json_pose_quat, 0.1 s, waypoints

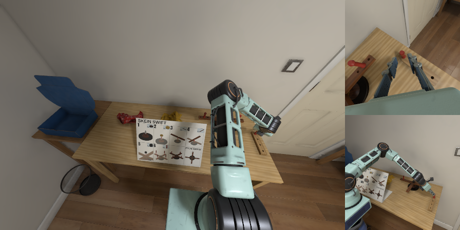R 553 -419 105, 49 -40 -78, -63 -78 1, 37. Base. Camera 0 144 779, 68 8 -73, 11 -99 0
{"arm": {"position": [0.553, -0.419, 0.105], "rotation": [0.115, 0.889, -0.313, 0.314], "gripper": 0.037}, "base": [0.000, 0.000, 0.000]}

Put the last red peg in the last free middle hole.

{"arm": {"position": [0.554, -0.419, 0.104], "rotation": [0.117, 0.889, -0.313, 0.314]}}
